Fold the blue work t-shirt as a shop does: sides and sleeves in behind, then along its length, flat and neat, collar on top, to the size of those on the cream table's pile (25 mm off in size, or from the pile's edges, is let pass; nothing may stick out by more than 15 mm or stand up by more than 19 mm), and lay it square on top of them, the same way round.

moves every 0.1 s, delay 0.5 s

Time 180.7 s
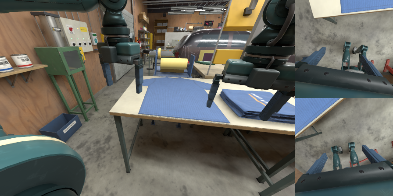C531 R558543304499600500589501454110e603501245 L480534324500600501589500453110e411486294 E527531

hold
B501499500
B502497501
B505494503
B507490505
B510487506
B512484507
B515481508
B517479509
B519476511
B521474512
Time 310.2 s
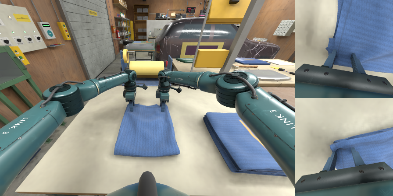C536 R523608369500600492499492400045e561536311 L475606371500600492499492400045e436546312 E500536

R500504500
hold
hold
R500504500499500500500
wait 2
R500504499499500500495 L499504500499500500495
L499504499
R500504498499500500490 L500504497498500500490
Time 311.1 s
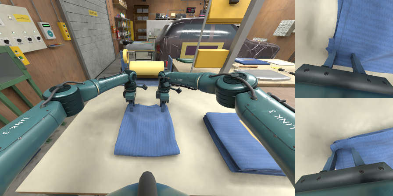C536 R523608369500600492499492400045e561537311 L475607371500600492499492400045e436546312 E500536

R500504497 L500503496
R500504497499500500496 L500503497498500500497
R500504496498500500500 L500504497
R500504496498500500494 L500504496498500500494
R500504496498500500500
R500504496498500500496 L500503497497500500496
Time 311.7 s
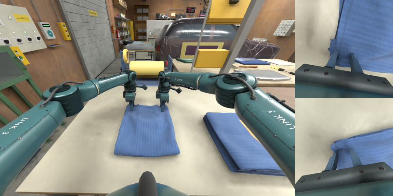C536 R523608369500600492499492400036e561537311 L475607371500600492499492400035e436546312 E500536

R500504496497500500500 L500504496
R501504496497500500494 L500504496497500500495
R500504496 L500504496
R500504497498499500491 L500504496498500500491
R500504497498499500491 L500504496497500500491
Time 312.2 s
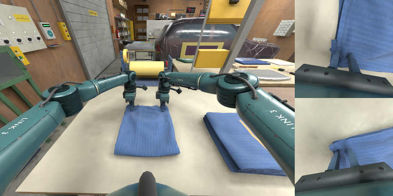C536 R523608367499600490499490400027e562536311 L475607369500600490499490400026e435546312 E500536

R501504497498500499495 L499504497497500500494
R501504497498500499500 L500504498498500500495
L500504498
R500504498499500500500 L500504498
hold
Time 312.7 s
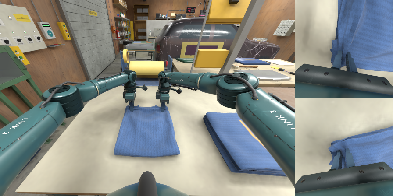C536 R522608366499599487499487401010e562537311 L475607368500599487499487401011e435546312 E500536

R500504499499500500490
hold
hold
R501501499 L500501499
R501499499 L500499499
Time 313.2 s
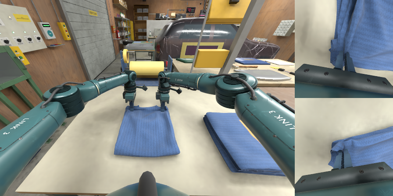C536 R523608365500599485499485401004e562537311 L475607367501599485499485401007e436547312 E500536

R500496499 L500496497
R500494498 L499494494
R500493496 L499493492
R500494496 L500494492
R500496498 L500496495
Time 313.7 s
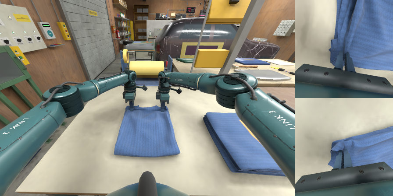C536 R523608365499599485499485401004e562537311 L475606367500599485499485401007e436546312 E500536

hold
hold
hold
hold
hold
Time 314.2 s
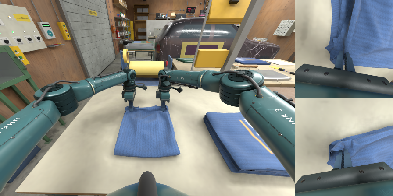C536 R523605363500599485499485401004e564535310 L475604363500599485499485401007e431545311 E500536

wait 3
R500504500 L500504500
R500507500 L500507500
R500508500 L500508500
R501506500 L500507500
R501504500
hold
hold
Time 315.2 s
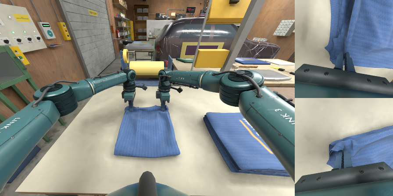C536 R522606363500599484499484401004e564535310 L475604363501599485499485401007e431545311 E500536

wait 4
R500502500 L500503499
R500503500
hold
R500503500 L500503500
hold
R500504500
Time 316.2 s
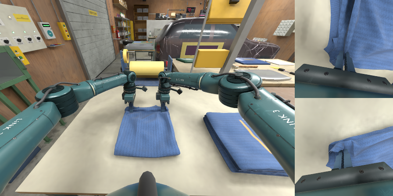C536 R523608363499599484499484401004e563536310 L475606363501599485499485401007e431546311 E500536

L500504499
hold
hold
L500503500
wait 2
R500503500500500500510 L500503500499500500506
R500503502 L500503501
R501503504500500500514 L500503503500500500508
R500503505 L500502504
R500503505500500500506 L500502504500500500507
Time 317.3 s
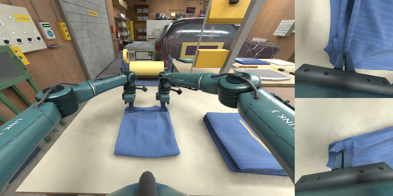C536 R522608363499599485499485401004e563536311 L475607363500599485499485401007e431547311 E500536

R500503504 L500503504
R500503504500500500507 L500503504500500500506
R500504504 L500503504
R500504504500500500506 L500504504500500500506
R501504505 L500504504
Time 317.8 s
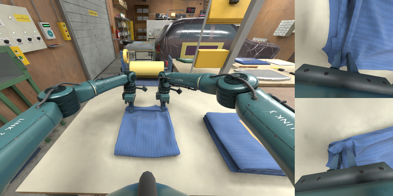C536 R523608365499599485499485401023e562537311 L475607364500599485499485401022e433547311 E500536

R501504505499500500507 L500504504499500500507
R500504504 L500504504
R500505504500500500504 L500505504499500500504
R500505504 L500505504
R500505503 L500505503
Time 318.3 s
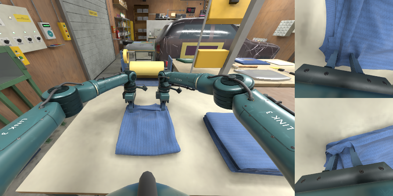C536 R523608366499599485499485401036e560538311 L475607366500599485499485401036e435547312 E500536

R500505502 L500504502
hold
hold
hold
R500500501 L499500501501500501500
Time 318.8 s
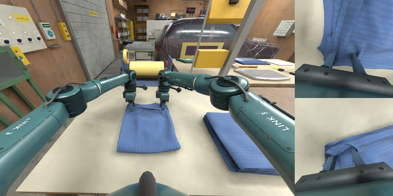C536 R523608368500599485499485401046e558539311 L475606368501599485499485401046e438547312 E500536

R500495502500500500506 L499495501502500501506
R500490504502500500500 L500490504503500500500
R500484506504500500512 L501484506504500500512
R500482509505500500500 L500483509504500500500
R500485510504500500500 L500485510504500500500
R499492507 L500492507
R500497502501500500500
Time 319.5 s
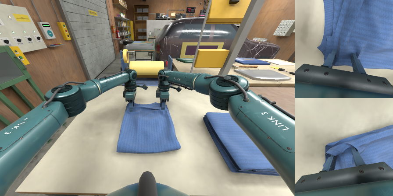C536 R523607368500599485499485401048e558538311 L475605368499599486499486401048e437546311 E500536

R500500500
hold
R500501499500500500488
R498504492503500500500 L500500500
R497508484506500500479
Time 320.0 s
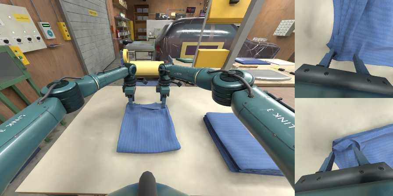C536 R523600372500600492499492400060e557535310 L475598372500600493499493400060e437542312 E500536

R497510482507499500500
R497510486506499500493
R498510490504499500500
R500509494
R500508497
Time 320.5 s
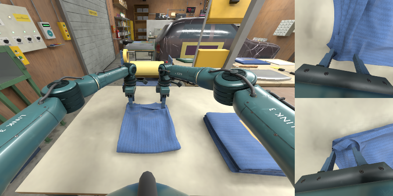C536 R523600371500600494499494400049e560533310 L475598372500600493499493400060e437542312 E500536

R500507500
R500504500
hold
hold
hold
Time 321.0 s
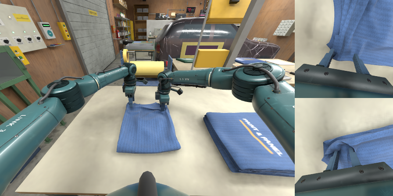C536 R521605364500600503501503400033e570530309 L475598372500600493499493400060e437542312 E500536

hold
R500502500
hold
R500502500
hold
R500502500
hold
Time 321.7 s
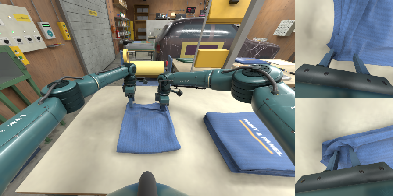C536 R521607364500600503501503400033e570531309 L475598372500600493499493400060e437542312 E500536

R500502500
R500503500
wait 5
R501502501500500500505
R501502502
R500502503500500500506
R500502503
R500502502500500500505
R500502503
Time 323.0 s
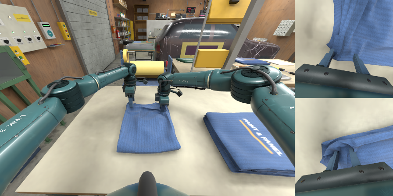C536 R521607364500600503501503400033e570531309 L475598372500600493499493400060e437542312 E500536

R500502503500500500504
R500502503
R500503502500500500504
R500502503
hold
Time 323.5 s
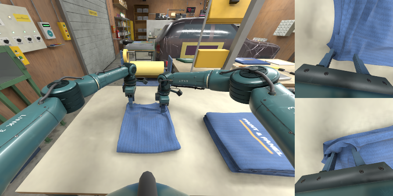C536 R522607366500600503501503400047e569532309 L475598372500600493499493400060e437542312 E500536

R500503501
hold
hold
R500497501 L499500499500500500504
R500492501500500500508 L497500498500499500510
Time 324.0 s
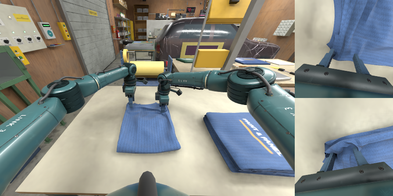C536 R522608367500600502501502400056e568533309 L475598372500600493499493400060e437542312 E500536

R501488502497500500500 L496501498
R502485503494499500514 L496501497499499500505
R502486505493499500500 L496501497
R501488505494500500500 L496501498499499500500
R501493504496500500500
hold
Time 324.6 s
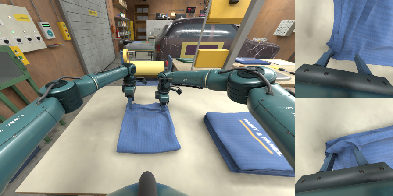C536 R522605367500600501501501400062e568532309 L474598371500600493500493400070e436542312 E500536

hold
hold
hold
hold
B507500500
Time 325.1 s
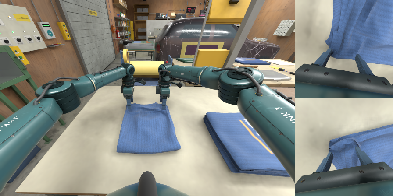C536 R523600369500600491502491400071e562533310 L473599370500600491501491400075e434543311 E500536

B517500500
B522500500
L500502501 B516500500
R500499499
hold
hold
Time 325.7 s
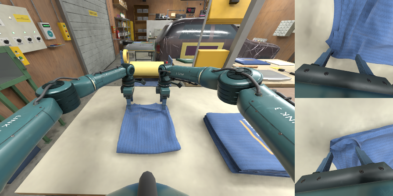C536 R523599369500600492502492400071e561533310 L473598371500600492501492400075e434543311 E500536

hold
hold
hold
R499506500499500500500 L500507500499500500500
R499513500498500500500 L500513500498500500500
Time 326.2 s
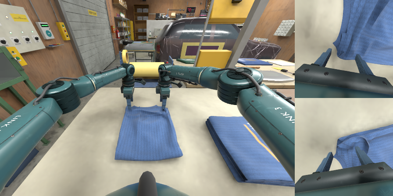C536 R522600369500600492502492400071e561533310 L473598370500600491501491400075e434543312 E500536

R498516499497500500500 L500516500498500500500
R499513499 L499514500498500500500
R499509499499500500500 L499510500
R500506500499500500500 L500507499
R500503500
L500501500
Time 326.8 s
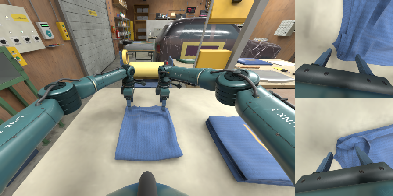C536 R522602369500600490502490400071e560535310 L473601370500599490501490401075e435544311 E500536

hold
hold
R500501500
R500502500 L500502500
R500504500 L500504500
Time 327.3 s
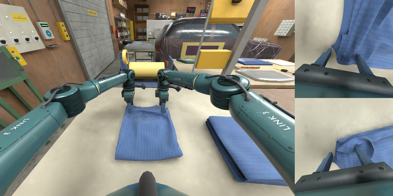C536 R522607369500599488501488401071e558538311 L472606370500599488501488401075e436547311 E500536

R500505500 L500505499
R500505499 L500505499
R500505499 L500505499
R500506500 L500506499
R500507500
hold
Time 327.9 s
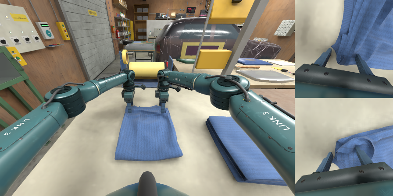C536 R522608369500599488501488401071e558539311 L472607370500599488501488401075e437547311 E500536

R500506500
hold
L500506499498500500500
hold
hold
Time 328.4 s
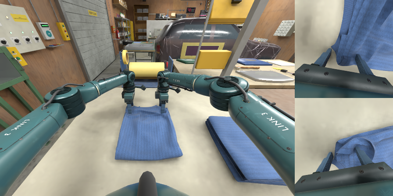C536 R522609369500599488501488401070e558540311 L473608371500599489501489401075e436548312 E500536

R500506500499500500495 L500506499499500500494
R500506499500500500500 L500507498500500500500
R500506497500500500492 L500507497501500500490
R500506495 L499506496
R500506497499500500495 L499506496499500500494
R500505497 L499506496
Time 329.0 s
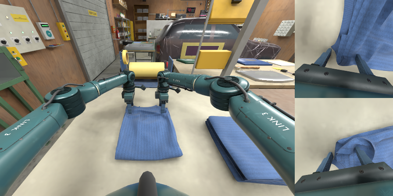C536 R522609369500599489501489401070e558540311 L473608371500599489501489401075e436548312 E500536

R500505497499500500495 L499505497499500501494
R500506496 L500505496498500501500
R500506497499500500493 L500506496498500500494
R500505497498500500500 L500506496498500500500
R500506498498500500495 L499505497498500500494
